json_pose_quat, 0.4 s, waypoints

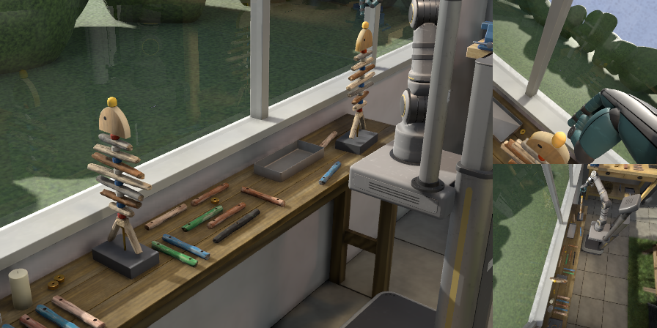R 375 -197 475, -3 26 -97, 99 10 0, 0, tips 18 37 68, 12 54 108, 5 36 62. Base. Camera -747 1751 957, 58 -69 -42, -77 -64 0
{"arm": {"position": [0.375, -0.197, 0.475], "rotation": [0.097, -0.665, -0.736, -0.087], "gripper": 0.000, "thumb": [0.018, 0.037, 0.068], "index": [0.012, 0.054, 0.108], "middle": [0.005, 0.036, 0.062]}, "base": [0.000, 0.000, 0.000]}

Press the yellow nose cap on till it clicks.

{"arm": {"position": [0.318, -0.162, 0.497], "thumb": [0.018, 0.037, 0.067], "index": [0.014, 0.043, 0.106]}}
